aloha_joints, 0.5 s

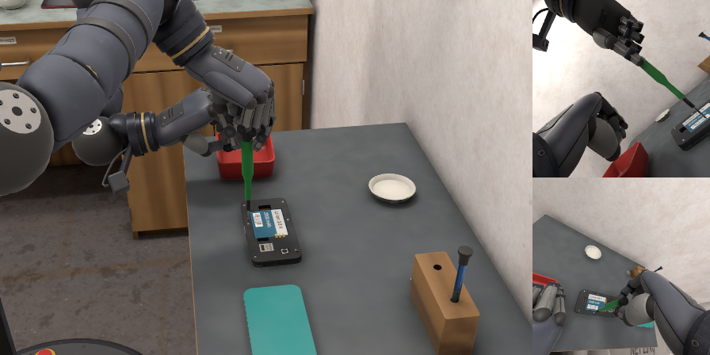R joints 38 34 -76 122 7 -94 83, 426 -93 1026, 1 -3 -100, 99 -12 1, 1, tips 16 37 124, 16 61 125, 7 45 63, -10 43 56, -22 42 51. L joints 13 10 -85 77 -82 -93 103, 419 22 961, 83 26 -49, -51 2 -86, 0, tips 21 -44 81, 17 -48 124, 6 -44 74, -10 -40 66, -23 -38 60. Torso joints 920. Base. Camera 509 -868 1489, -6 83 -56, 100 7 -1
[0.224, 0.179, -1.486, 1.346, -1.425, -1.630, 1.791, 0.00, 0.021, -0.044, 0.081, 0.017, -0.048, 0.124, 0.006, -0.044, 0.074, -0.010, -0.040, 0.066, -0.023, -0.038, 0.060, 0.666, 0.591, -1.327, 2.127, 0.127, -1.644, 1.441, 0.01, 0.016, 0.037, 0.124, 0.016, 0.061, 0.125, 0.007, 0.045, 0.063, -0.010, 0.043, 0.056, -0.022, 0.042, 0.051, 0.920, 0.000, 0.000, 0.000]

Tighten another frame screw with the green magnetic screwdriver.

[0.224, 0.181, -1.486, 1.346, -1.425, -1.629, 1.792, 0.00, 0.021, -0.044, 0.081, 0.017, -0.048, 0.125, 0.006, -0.044, 0.075, -0.010, -0.040, 0.066, -0.023, -0.038, 0.060, 0.936, 0.869, -1.519, 2.069, 0.684, -0.801, 0.492, 0.00, 0.018, 0.056, 0.117, 0.019, 0.044, 0.119, 0.007, 0.045, 0.063, -0.010, 0.042, 0.056, -0.021, 0.041, 0.051, 0.920, 0.000, 0.000, 0.000]
